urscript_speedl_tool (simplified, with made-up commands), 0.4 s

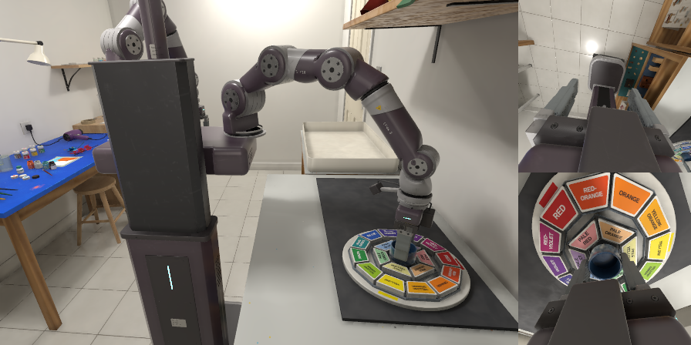R 339 457 594, 0 100 0, -59 0 -81, 57. L -280 319 1197, 0 100 0, 99 0 -11, 94. Base. Camera 1342, -1 38 92, 100 4 0

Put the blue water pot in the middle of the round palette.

right: speedl(in_tool([0.001, 0.000, 0.022, 0.00, 0.00, 0.00]), a=5)
right: rq_move(126)
left: speedl(in_tool([0.000, 0.000, 0.000, 0.00, 0.00, 0.00]), a=5)
left: rq_move(0)
set_base([0.000, 0.000, 0.000])
